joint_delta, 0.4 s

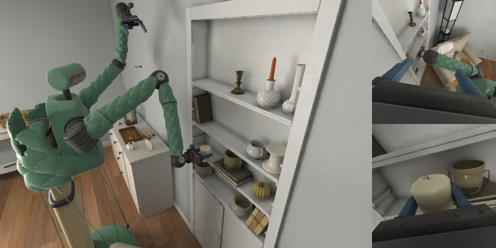R joints 117 -12 146 127 -12 -95 34, 745 -430 126, 99 5 -10, 5 -100 1, 71. L joints 116 34 -47 98 -56 86 2, 529 47 826, 13 -79 -61, -99 -10 -7, 110. Torso joints 867. Camera 120 -1299 852, 43 79 -44, 87 -49 -2

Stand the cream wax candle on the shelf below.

R437427511461562502528485 L500500500501500500500500
